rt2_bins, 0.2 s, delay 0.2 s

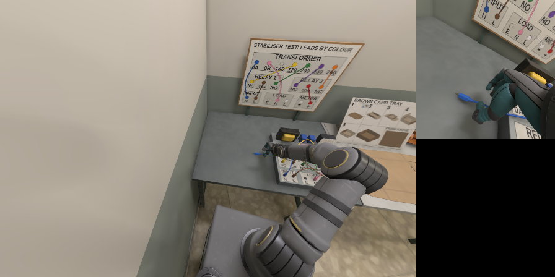R 571 -26 57, 3 27 -96, 99 -11 0, 19, tips 14 17 91, 14 60 91, 5 37 63. Base. Camera 14 178 763, 62 17 -77, 26 -97 0

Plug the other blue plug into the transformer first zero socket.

0 128 128 128 128 128 128 215 128 130 127 129 125 127 129 128 127 128 128 128
